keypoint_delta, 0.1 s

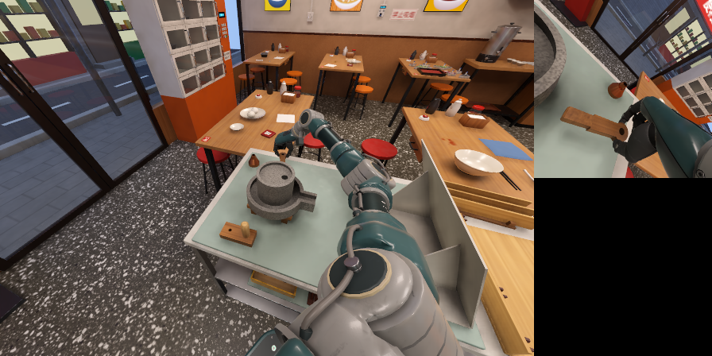R 74 506 679, 6 99 14, -94 1 34, 13, tips 14 27 124, 19 67 125, 6 43 64, -10 41 57, -22 41 52. Base. Head -42 44. Camera 1389, 0 70 72, 100 0 0

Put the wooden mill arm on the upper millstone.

R468464507483501506507501491t504532488i502469487m500501498r500500500l500500500 B500500500
